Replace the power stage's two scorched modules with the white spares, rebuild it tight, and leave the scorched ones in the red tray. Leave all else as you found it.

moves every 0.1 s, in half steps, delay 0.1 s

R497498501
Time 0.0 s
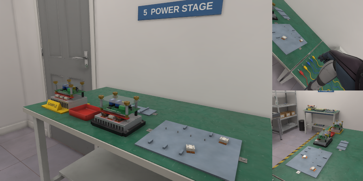C514 R585525306500600500547500588081t513490603i518589604m503590605r489590602l476588586e604480224

B501502500
B503507499
R497500501 B506515498
B510523497
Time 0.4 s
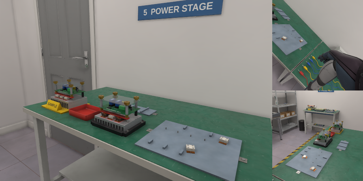C514 R584525307500600500547500588081t513490603i518589604m503590605r489590602l476588586e604480225

B513530496
B516537495
B519543494
B522549494
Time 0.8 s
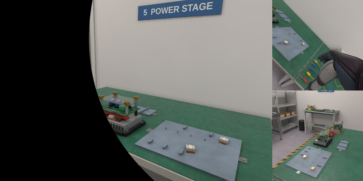C514 R576525317500600500548500588081t513490603i518589604m503590605r489590602l476588586e596480234

B524554493
B526559493
B527562492
B528565491
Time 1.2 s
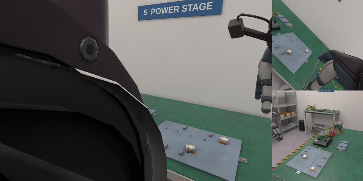C514 R565525333500600500549500587081t513490603i518589604m503590605r489590602l476588586e581480250

B530567491
B530568491
B530569491
B530569491
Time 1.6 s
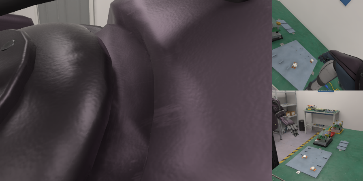C514 R547525357500600500552500585081t513490603i518589604m503590605r489590602l476588586e564480271

B530567491
B528564492
B526560492
B525557493
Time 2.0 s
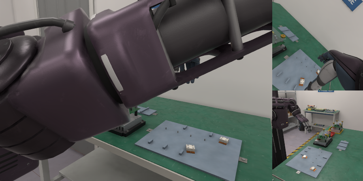C514 R532525380500600500554500584081t513490603i518589604m503590605r489590602l476588586e546480293

B523552493
B521547494
B518541495
B515534496
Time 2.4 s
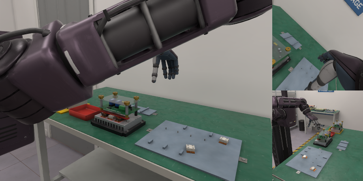C514 R521525397500600500556500583081t513490603i518589604m503590605r489590602l476588586e533480311

B512527496
B508519497
B505512498
hold
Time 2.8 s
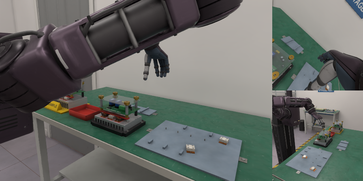C514 R516525406500600500556500583081t513490603i518589604m503590605r489590602l476588586e526480321

hold
hold
hold
hold
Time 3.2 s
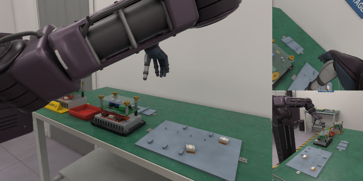C514 R516525405500600500557500582081t513490603i518589604m503590605r489590602l476588586e525480322

hold
hold
hold
R483504501
R465512505
